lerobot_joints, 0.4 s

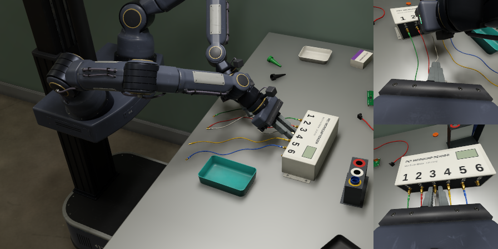R joints 1 71 34 71 63 -41 88, 733 -7 45, 76 7 -64, 3 -100 -8, 12. L joints 16 54 31 111 19 -29 115, 578 38 43, 71 -40 -58, -49 -87 1, 0. Torso joints 468. Camera 1182 -1253 1179, -43 65 -63, 87 48 -10
{"right_j1.pos": 1.0, "right_j2.pos": 71.3, "right_j3.pos": 34.1, "right_j4.pos": 70.5, "right_j5.pos": 63.4, "right_j6.pos": -40.6, "right_j7.pos": 88.4, "right_grip.pos": 11, "left_j1.pos": 15.6, "left_j2.pos": 53.7, "left_j3.pos": 30.7, "left_j4.pos": 111.4, "left_j5.pos": 19.1, "left_j6.pos": -29.3, "left_j7.pos": 114.9, "left_grip.pos": 0, "t1.pos": 468.2}

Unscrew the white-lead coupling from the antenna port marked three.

{"right_j1.pos": 0.0, "right_j2.pos": 73.5, "right_j3.pos": 33.6, "right_j4.pos": 69.3, "right_j5.pos": 61.8, "right_j6.pos": -41.2, "right_j7.pos": 90.4, "right_grip.pos": 10, "left_j1.pos": 15.6, "left_j2.pos": 53.7, "left_j3.pos": 30.7, "left_j4.pos": 111.3, "left_j5.pos": 19.1, "left_j6.pos": -29.3, "left_j7.pos": 114.8, "left_grip.pos": 0, "t1.pos": 468.1}
